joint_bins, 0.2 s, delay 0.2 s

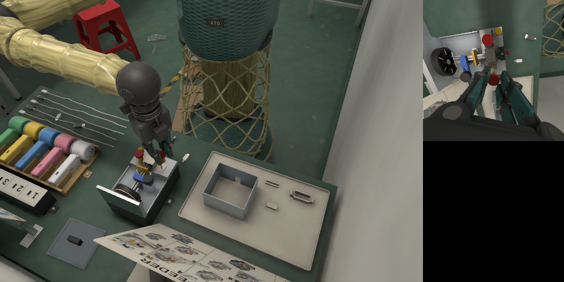R joints 94 39 91 111 93 91 -157, 709 -69 168, 1 1 -100, -77 64 0, 21. Torso joints 612. Base. Camera 1140 167 815, -59 -13 -79, -17 98 -4

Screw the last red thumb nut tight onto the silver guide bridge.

127 128 127 128 127 127 127 28 128 128 128 128
